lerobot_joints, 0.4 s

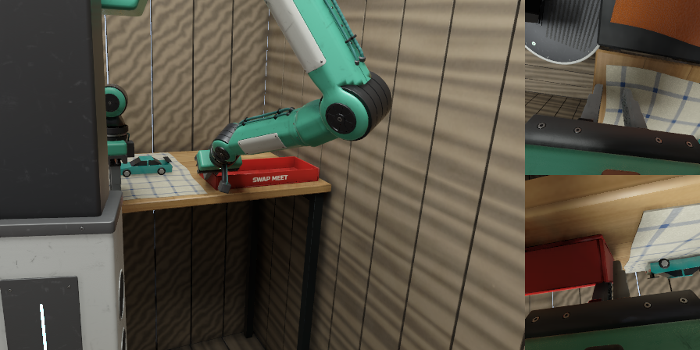R joints -14 35 -28 101 -11 -25 43, 474 -269 26, 77 18 -61, -23 97 0, 4. L joints 40 14 -95 97 40 -81 10, 346 -35 31, -1 -1 -100, 98 21 -1, 28. Torso joints 872. Base. Camera -715 -153 373, 94 -21 -28, -20 -98 5
{"right_j1.pos": -13.7, "right_j2.pos": 35.3, "right_j3.pos": -27.6, "right_j4.pos": 101.0, "right_j5.pos": -10.9, "right_j6.pos": -24.8, "right_j7.pos": 43.0, "right_grip.pos": 3, "left_j1.pos": 40.4, "left_j2.pos": 14.4, "left_j3.pos": -94.5, "left_j4.pos": 96.6, "left_j5.pos": 40.0, "left_j6.pos": -80.7, "left_j7.pos": 10.3, "left_grip.pos": 26, "t1.pos": 871.6, "forward.pos": 0.0, "left.pos": 0.0, "turn_left.pos": 0.0}

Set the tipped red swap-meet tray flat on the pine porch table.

{"right_j1.pos": -14.1, "right_j2.pos": 34.6, "right_j3.pos": -27.1, "right_j4.pos": 100.4, "right_j5.pos": -11.8, "right_j6.pos": -23.8, "right_j7.pos": 43.0, "right_grip.pos": 26, "left_j1.pos": 40.4, "left_j2.pos": 14.4, "left_j3.pos": -94.5, "left_j4.pos": 96.7, "left_j5.pos": 40.0, "left_j6.pos": -80.8, "left_j7.pos": 10.3, "left_grip.pos": 26, "t1.pos": 871.2, "forward.pos": -0.2, "left.pos": 0.1, "turn_left.pos": 0.0}
